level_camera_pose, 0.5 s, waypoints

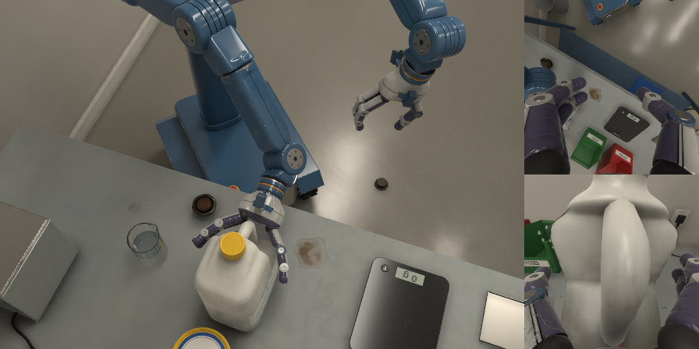R -91 1002 375, -40 18 -90, -92 -12 38, 126, tips 0 -91 135, 12 94 134, -12 91 136. L 199 914 642, -28 96 -5, 96 28 5, 71, tips 0 45 145, 12 -43 146, -12 -43 146. Camera 2036, -4 87 50, 100 5 0
R477750344460518410408488538126t500500500i500500500m500500500 L550729410472596495596528505071t500500500i500500500m500500500

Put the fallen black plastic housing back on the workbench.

R477736344476518405403493523126t500497497i500500499m500503497 L560758409460590482583544533070
